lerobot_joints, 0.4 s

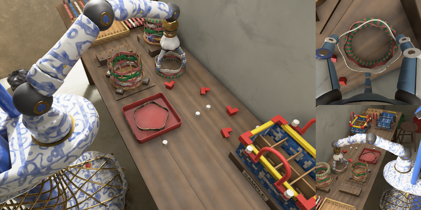R joints -18 55 -10 59 8 67 -8, 650 140 52, -1 0 -100, 95 30 -1, 138, tips 0 -80 146, 66 36 148, -67 36 147. Torso joints 476. Base. Camera 195 -593 757, 29 56 -77, 88 -48 -1
{"j1.pos": -18.0, "j2.pos": 55.2, "j3.pos": -9.5, "j4.pos": 58.7, "j5.pos": 8.4, "j6.pos": 67.0, "j7.pos": -8.4, "grip.pos": 97, "thumb_x.pos": 0.0, "thumb_y.pos": -79.9, "thumb_z.pos": 146.4, "index_x.pos": 66.5, "index_y.pos": 36.4, "index_z.pos": 147.5, "middle_x.pos": -66.5, "middle_y.pos": 36.4, "middle_z.pos": 147.3, "t1.pos": 476.1, "forward.pos": 0.0, "left.pos": 0.0, "turn_left.pos": 0.0}

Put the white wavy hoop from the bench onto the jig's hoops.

{"j1.pos": -17.7, "j2.pos": 51.4, "j3.pos": -9.6, "j4.pos": 53.1, "j5.pos": 7.7, "j6.pos": 76.3, "j7.pos": -7.8, "grip.pos": 87, "thumb_x.pos": 0.0, "thumb_y.pos": -62.8, "thumb_z.pos": 150.1, "index_x.pos": 37.9, "index_y.pos": 22.9, "index_z.pos": 151.3, "middle_x.pos": -37.7, "middle_y.pos": 22.2, "middle_z.pos": 151.3, "t1.pos": 476.1, "forward.pos": -0.2, "left.pos": 0.0, "turn_left.pos": 0.0}
